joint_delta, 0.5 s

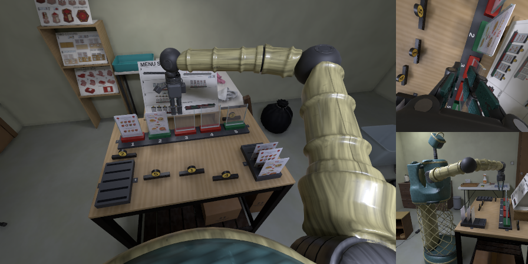R joints 105 39 77 99 100 84 -23, 769 -138 201, 1 0 -100, 99 -16 1, 17. Torso joints 686. Base. Head -19 44. Camera 128 -28 672, 68 -23 -69, -32 -95 0

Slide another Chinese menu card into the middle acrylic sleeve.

R523660482637484513478503 B500500500
